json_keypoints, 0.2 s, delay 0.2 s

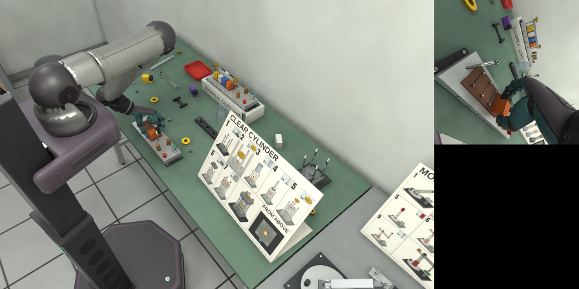R 375 77 55, -14 -52 -84, 97 -25 0, 46, tips 15 15 125, 24 77 126, 7 77 126, -10 42 56, -22 42 51. Base. Camera -189 -688 1009, 52 40 -75, 61 -79 0
{"arm": {"points": [391.5, 139.0, 156.6, 343.2, 84.8, 55.5, 407.4, 68.4, 55.3], "thumb": [15.1, 15.3, 124.6], "index": [23.8, 76.7, 125.7], "middle": [6.5, 76.5, 125.5], "ring": [-9.9, 42.0, 56.2], "little": [-21.9, 42.0, 50.6]}, "base": [0.0, 0.0, 0.000]}

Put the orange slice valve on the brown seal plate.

{"arm": {"points": [391.4, 139.6, 166.8, 328.4, 89.2, 65.8, 421.5, 65.4, 65.4], "thumb": [15.3, -1.5, 124.6], "index": [23.8, 93.5, 125.6], "middle": [6.5, 94.5, 125.6], "ring": [-9.9, 41.0, 58.2], "little": [-20.9, 39.0, 53.6]}}
